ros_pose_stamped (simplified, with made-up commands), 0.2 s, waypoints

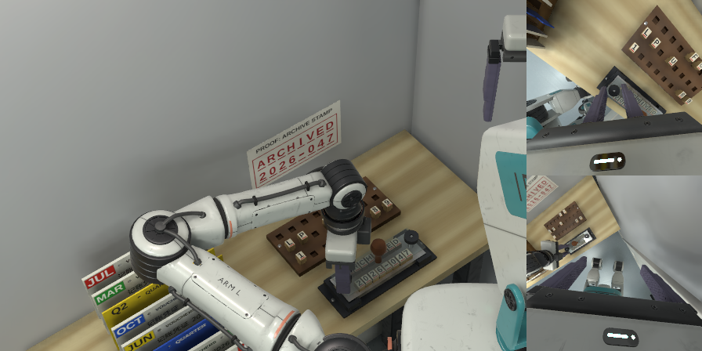R 439 -32 1188, 0 0 -100, 0 -100 0, 128. L 368 253 838, 0 0 -100, 100 -4 0, 34. Camera -490 200 2149, 63 13 -76, 10 -99 -9
right_pose: {position: {x: 0.4394, y: -0.0319, z: 1.1881}, orientation: {x: -1.000, y: 0.000, z: 0.000, w: 0.000}}
right_gripper: {position: 0.1280}
left_pose: {position: {x: 0.3675, y: 0.2527, z: 0.8376}, orientation: {x: -0.720, y: -0.694, z: 0.001, w: 0.001}}
left_gripper: {position: 0.0340}

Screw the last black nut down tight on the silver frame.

right_pose: {position: {x: 0.4397, y: -0.0317, z: 1.1880}, orientation: {x: -1.000, y: 0.000, z: 0.000, w: 0.000}}
left_pose: {position: {x: 0.3676, y: 0.2528, z: 0.8377}, orientation: {x: -0.681, y: -0.733, z: 0.001, w: 0.001}}
left_gripper: {position: 0.0000}
